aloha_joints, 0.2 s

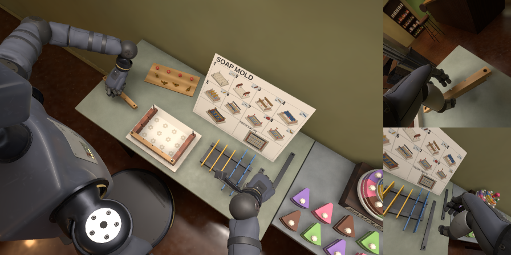R joints 69 88 -94 124 -139 44 -122, 440 -371 199, 0 0 -100, 100 0 0, 36, tips 15 21 125, 21 73 125, 4 72 125, -12 73 122, -27 75 109. L joints 47 55 -79 91 88 -95 -141, 348 326 57, 0 0 -100, 100 7 0, 37, tips 15 -20 125, 24 -72 125, 7 -72 126, -10 -40 66, -21 -39 60. Torso joints 881. Base. Camera 200 -334 1054, 25 28 -93, 75 -66 1
[0.817, 0.956, -1.371, 1.593, 1.543, -1.655, -2.457, 0.38, 0.015, -0.020, 0.125, 0.024, -0.072, 0.125, 0.007, -0.072, 0.126, -0.010, -0.040, 0.066, -0.021, -0.039, 0.060, 1.196, 1.532, -1.643, 2.170, -2.424, 0.776, -2.126, 0.38, 0.015, 0.021, 0.125, 0.021, 0.073, 0.125, 0.004, 0.072, 0.125, -0.012, 0.073, 0.122, -0.027, 0.075, 0.109, 0.881, 0.000, 0.000, 0.000]

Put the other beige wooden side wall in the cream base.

[0.798, 0.932, -1.378, 1.549, 1.526, -1.632, -2.478, 0.29, 0.015, -0.024, 0.125, 0.024, -0.067, 0.125, 0.007, -0.066, 0.126, -0.010, -0.040, 0.067, -0.021, -0.039, 0.060, 1.197, 1.532, -1.643, 2.170, -2.424, 0.776, -2.125, 0.38, 0.015, 0.021, 0.125, 0.021, 0.073, 0.125, 0.004, 0.073, 0.125, -0.012, 0.073, 0.122, -0.027, 0.075, 0.109, 0.881, 0.000, 0.000, 0.000]
